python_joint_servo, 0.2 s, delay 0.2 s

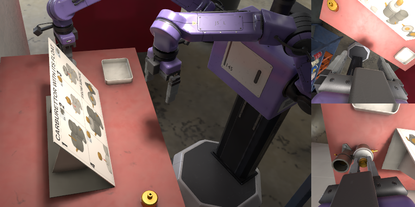R joints 134 26 -1 61 6 -84 -164, 593 -458 93, 0 0 -100, 9 100 0, 26. L joints 153 -11 35 69 24 -100 67, 490 -25 247, 0 0 -100, 0 -100 0, 94. Torso joints 673. Base. Camera 984 522 947, -46 -52 -72, -81 58 10
right.servo_j([2.330, 0.449, -0.012, 1.060, 0.108, -1.461, -2.871])
right.gripper.move(0.026)
left.servo_j([2.671, -0.199, 0.607, 1.199, 0.420, -1.741, 1.176])
left.gripper.move(0.094)
torso.move(0.673)
base.move(0.000, 0.000, 0.000)

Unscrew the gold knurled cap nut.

right.servo_j([2.329, 0.426, -0.048, 1.060, 0.149, -1.452, -2.711])
right.gripper.move(0.041)
left.servo_j([2.672, -0.198, 0.607, 1.201, 0.420, -1.740, 1.175])
